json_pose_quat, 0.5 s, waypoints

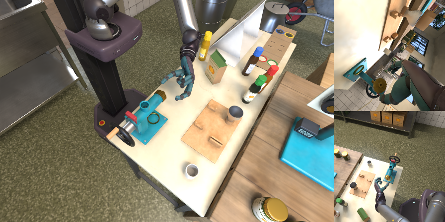R 476 -86 137, -29 -94 -20, 95 -25 -21, 71, tips 15 4 124, 24 90 125, 6 90 125, -10 40 66, -22 39 59. Base. Camera 677 -454 649, -26 46 -85, 83 55 4
{"arm": {"position": [0.476, -0.086, 0.137], "rotation": [0.319, 0.570, 0.523, -0.548], "gripper": 0.071, "thumb": [0.015, 0.004, 0.124], "index": [0.024, 0.090, 0.125], "middle": [0.006, 0.090, 0.125], "ring": [-0.010, 0.040, 0.066], "little": [-0.022, 0.039, 0.059]}, "base": [0.000, 0.000, 0.000]}

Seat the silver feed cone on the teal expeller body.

{"arm": {"position": [0.527, -0.071, 0.155], "rotation": [0.242, 0.801, 0.443, -0.321], "ring": [-0.010, 0.040, 0.065], "little": [-0.021, 0.040, 0.059]}}
